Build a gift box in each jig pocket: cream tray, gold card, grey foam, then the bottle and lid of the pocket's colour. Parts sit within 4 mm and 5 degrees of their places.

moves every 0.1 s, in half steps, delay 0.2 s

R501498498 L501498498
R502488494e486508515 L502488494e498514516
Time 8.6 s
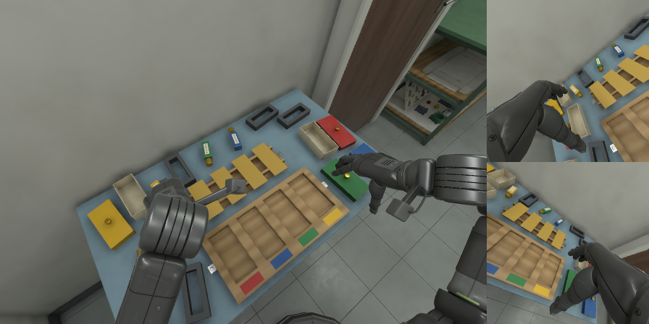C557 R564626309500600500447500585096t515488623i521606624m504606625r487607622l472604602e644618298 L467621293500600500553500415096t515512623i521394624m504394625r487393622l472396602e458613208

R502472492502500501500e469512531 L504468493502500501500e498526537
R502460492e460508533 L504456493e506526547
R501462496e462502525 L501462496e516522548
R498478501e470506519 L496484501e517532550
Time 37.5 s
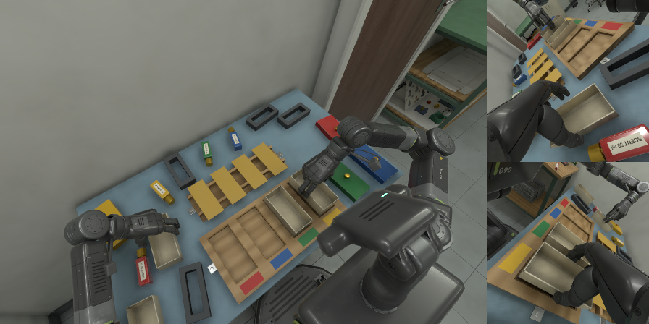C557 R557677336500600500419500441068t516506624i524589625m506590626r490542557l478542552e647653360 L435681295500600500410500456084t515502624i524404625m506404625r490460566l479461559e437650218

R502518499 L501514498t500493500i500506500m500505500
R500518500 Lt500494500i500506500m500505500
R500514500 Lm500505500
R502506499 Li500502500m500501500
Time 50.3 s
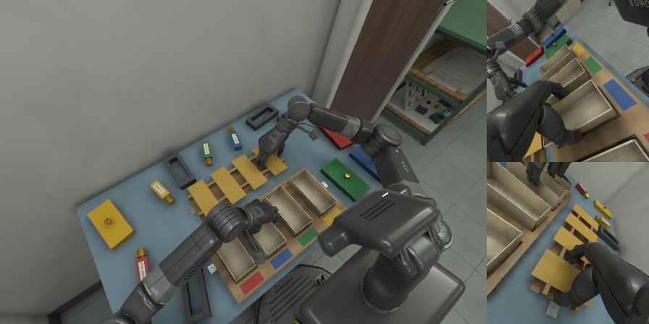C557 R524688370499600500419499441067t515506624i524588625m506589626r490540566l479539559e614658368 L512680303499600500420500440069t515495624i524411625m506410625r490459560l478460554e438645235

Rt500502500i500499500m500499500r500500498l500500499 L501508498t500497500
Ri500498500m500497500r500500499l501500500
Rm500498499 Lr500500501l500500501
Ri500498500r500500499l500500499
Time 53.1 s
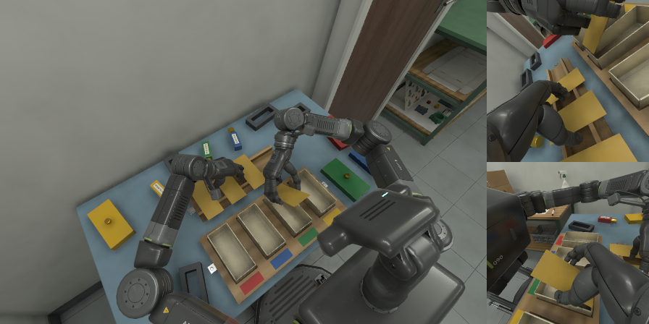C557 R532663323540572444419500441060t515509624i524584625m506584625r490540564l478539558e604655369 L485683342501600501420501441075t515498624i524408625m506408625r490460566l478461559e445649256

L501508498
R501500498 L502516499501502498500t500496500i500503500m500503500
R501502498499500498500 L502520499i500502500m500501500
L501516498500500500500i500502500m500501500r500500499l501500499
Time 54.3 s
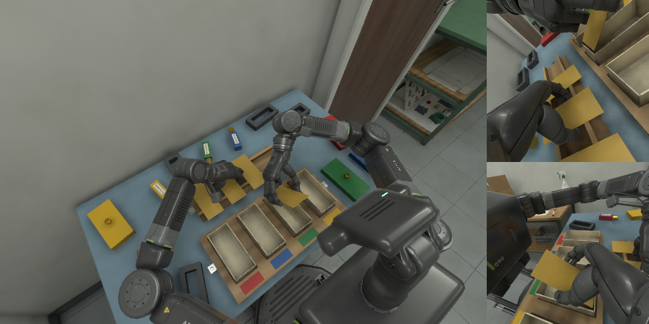C557 R532665322543568441419500442060t515509624i524584625m506584625r490540564l478539558e603657368 L485688342501600501419501441061t515490624i524415625m506414625r490460565l478461559e445652256

R502540501e506516500
R499532502
R499524502
R500516500t501502500i500499500
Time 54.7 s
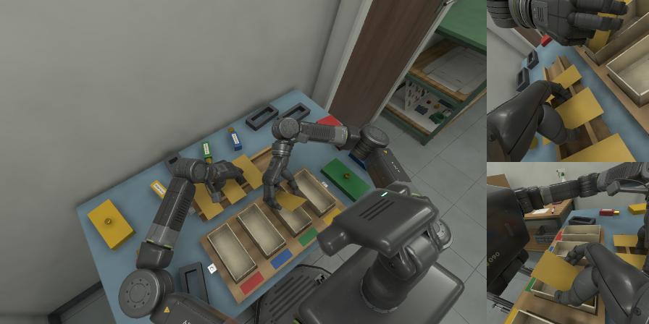C557 R532673323543567440419500442060t515509624i524584625m506584625r490540564l478539558e604660368 L485688342501600501419501441060t515490624i524416625m506415625r490459564l478461558e445652256

R500508500t500501500
Rt500499500i500501500m500501500
Rt500498500i500502500m500502500
Rt500498500i500503500m500503500
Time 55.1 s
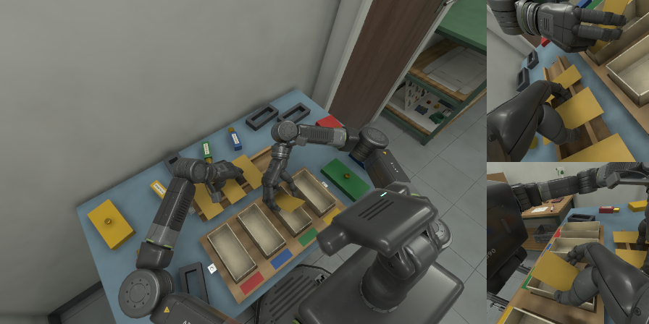C557 R531676323543567440419500442060t515509624i524584625m506584625r490540564l478539558e605662368 L485688342501600501419501441060t515490624i524416625m506415625r490459564l478461558e445652256

Rt500497500i500503500m500503500
Rt500496500i500505500m500504500r500500501l500500501
R502498499r500500502
Rl501500502
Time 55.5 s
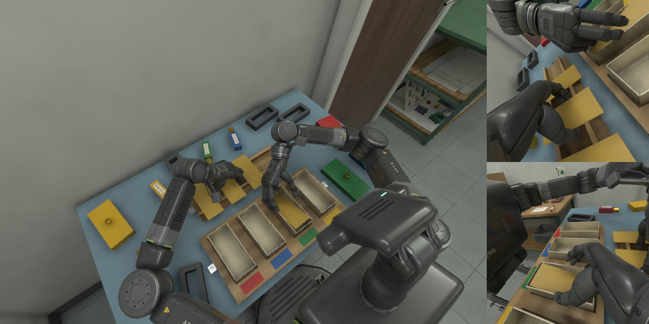C557 R531676323543567440419500442066t515506624i524587625m506587625r490540564l478539558e605662368 L485688342501600501419501441060t515490624i524416625m506415625r490459564l478461558e445652256

Rm500501500
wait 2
L501486498
L501472498
R498494501504500501500 L501448498e503472505
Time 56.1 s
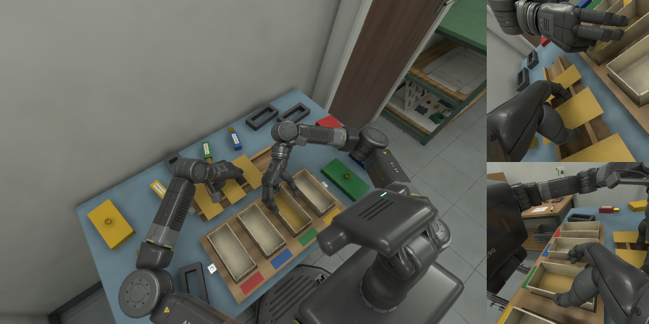C557 R532676323543568440419500442072t515503624i524590625m506590625r490540566l479539560e605662368 L485688342501600501419501441060t515490624i524416625m506415625r490459564l478461558e445652256

R492488508507500504500t500499500i500501500m500501500 L502428492499500498500e504462507
R485486519512500510500 L503412476491500493500e503460503
R478490527517500513500 L502414457484500489500t501497500i499502500r500500499l501500499e501464498
R471490536524500517500 L497432437477500485500e493476481
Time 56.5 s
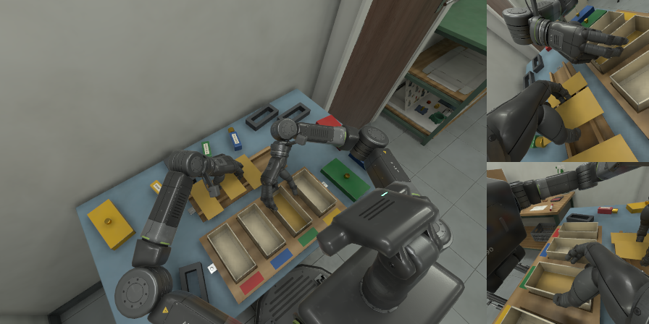C557 R530675325542570442419500442073t515503624i524591625m506591625r490540566l479539560e604661368 L486676341502600500419502441060t515490624i524416625m506415625r490459564l478461558e445647257

R465490542528500520500 L497458422472500480500e487492472
R463492544530500521500 L498480416470500479500
R463494544530500521500 L499492415470500479500
R463496544530500521500 L499498413469500477500
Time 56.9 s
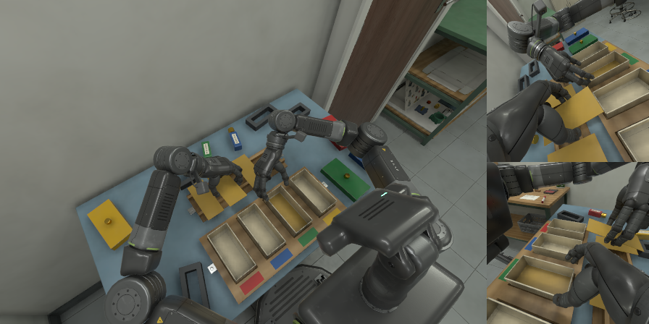C557 R523674334532584456419500442073t515503624i524591625m506591625r490540566l479539560e601657368 L486664327514598483420502441060t515490624i523416625m506415625r491459563l479461557e444641252

R465496542529500523500 L499500413469500477500
R465498542527500522500 L499500415468500479500e486516453
R468502541528500520500 L500500417468500479500e489514451
R468506539526500518500 L500500423472500480500e490516454
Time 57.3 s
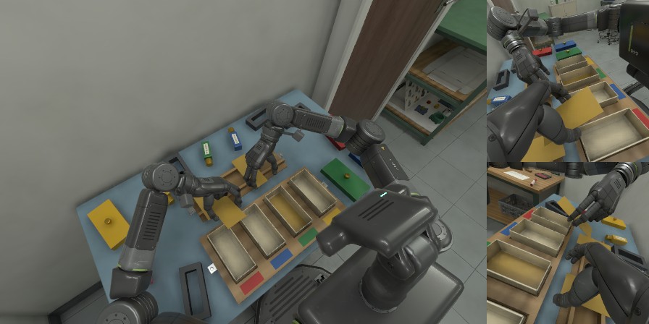C557 R514674344517595475419499442073t515503624i524591625m506591625r490540566l479539560e598653368 L486663308530588463420502440060t515490624i523416625m506415625r491459563l479461557e440645243

R471512536524500517500 L500500434476500483500e493516459
R475524530520500516500 L500500454482500489500
R480532526517500513500 L501498473489500493500
R491532516512500510500 L504498487
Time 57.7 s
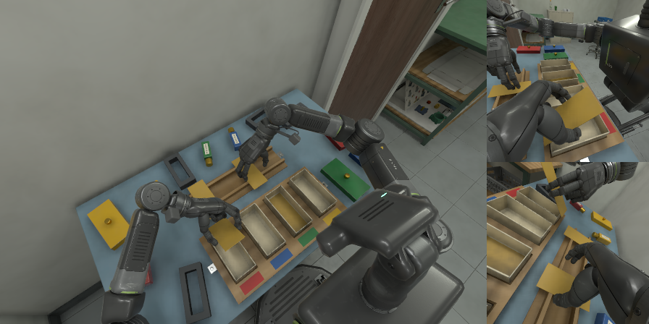C557 R507677353504600493419499441073t515503624i524591625m506591625r490540566l479539560e596652368 L486663292541575447420501440060t515490624i523416625m506415625r491459563l479461557e438648232

R498524508e504508501
hold
R501502498 Lt499498500i501502500
hold
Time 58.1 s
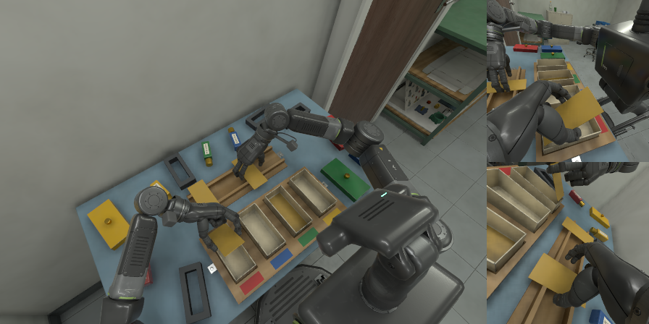C557 R504683356499600499419499441073t515503624i524591625m506591625r490540566l479539560e597654368 L486663290542572445420501440060t515490624i523416625m506415625r491459563l479461557e438649229

R502498499
hold
hold
hold
hold
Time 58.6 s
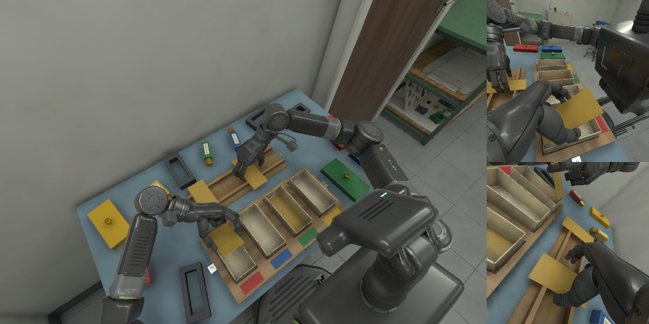C557 R504683356499600499419499441073t515503624i524591625m506591625r490540566l479539560e597654368 L486663290542572445420501440060t514490624i524416625m506415625r491459563l479461557e438649229

hold
R504506499 L502502499
R506516502502498501500t500503500i500497500m500497500 L503506497498500501500
R504520501t500502500i500498500m500499500l500500499 L505512495498498501500t501497500i499501500
R502516501t500502500m500499500r500500499 L505518495
R502508499t500504500i500495500m500496500r500500501l500500501 L503530497
Rt500505500m500495500r500500501l500500501 L502540499
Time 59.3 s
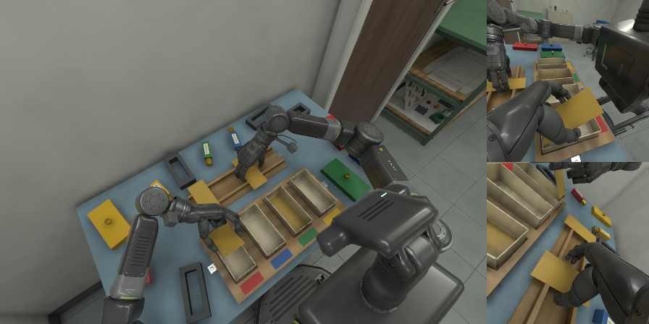C557 R505686356499600500420499441070t515504624i524589625m506589625r490540566l479539559e598656368 L487664289542572445420500439060t514490624i524416625m506415625r491459563l479461557e438650229

Ri500495500m500495500 L500540500
Ri500499500m500499500r500500499l500500499 L500532500
Rt500502500i500499500r500500498 L498524501
Ri500499500m500499500l501500498 L499516502t500498500
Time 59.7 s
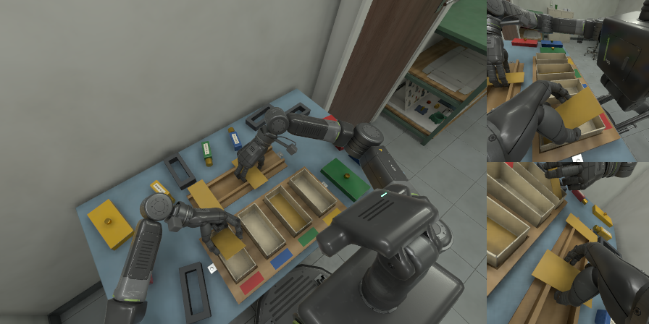C557 R505687356499600500420499441061t515508624i524584625m506585625r490540566l478539560e598657368 L487672289542572445421500439060t515490624i524416625m506415625r491459563l479461557e438653227

Ri500498500r500501498 L500508500t500499500i500501500
Lt500501500i500499500m500499500e499494502
Rt500502500 Lt500502500i500498500m500498500
Lt500502500i500498500m500497500
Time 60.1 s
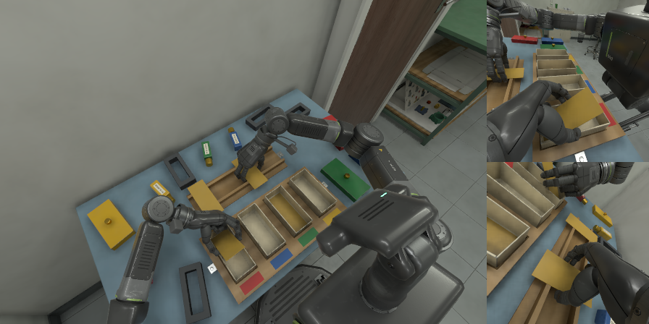C557 R505687356499600500420499441060t515509624i524584625m506584625r490540564l479539558e598657368 L486676289543572445421500439060t515490624i524416625m506415625r491459563l479461557e438655227

Lt500503500i500497500m500497500
Lt500505500i500496500m500496500r500500501l500500501
Lr500500502l500500502
Li500498500
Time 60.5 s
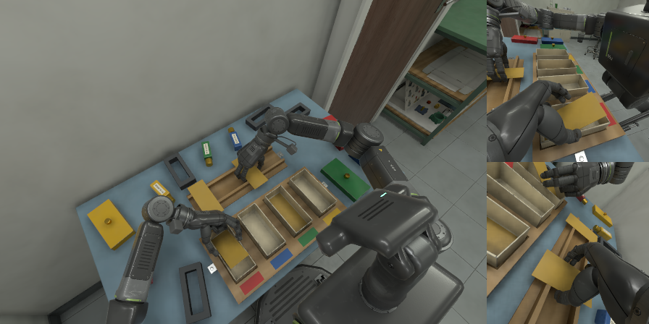C557 R505687356499600500420499441060t515509624i524584625m506584625r490541564l479539558e598657368 L486676289542572445421500439065t515492624i524413625m506412625r491459563l479461557e438654227

Lr499500502
Ll500500501
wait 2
R502486499 L498492506503500503500
R502472499 L496488513507500506500t500501500i500499500m500499500
